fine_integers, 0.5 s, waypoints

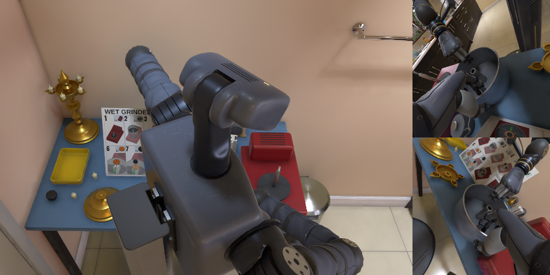R 251 183 88, 0 0 -100, -11 99 0, 24, tips 15 27 124, 24 66 126, 6 66 125, -10 40 66, -21 39 60. L 227 380 90, 0 0 -100, -11 99 0, 24, tips 15 -27 124, 24 -66 126, 6 -66 125, -10 -40 66, -22 -39 60. Base. Camera -169 -376 1254, 32 58 -75, 89 -45 3
25090,18273,8794,-1792,31340,46,2433,1507,2710,12447,2365,6645,12559,648,6642,12529,-983,3996,6573,-2150,3891,5956,22740,37973,9043,-1715,31326,-3,2396,1514,-2713,12447,2389,-6587,12566,600,-6629,12537,-984,-3998,6568,-2158,-3899,5996,0,0,0

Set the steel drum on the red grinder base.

25131,18200,8680,-1786,31340,45,600,1517,3536,12451,2369,5484,12568,647,5672,12534,-986,4005,6631,-2132,3891,5954,22756,38009,8894,-1720,31326,-1,473,1522,-3603,12453,2398,-5478,12582,598,-5661,12544,-982,-4009,6629,-2137,-3899,6011,-4,0,2
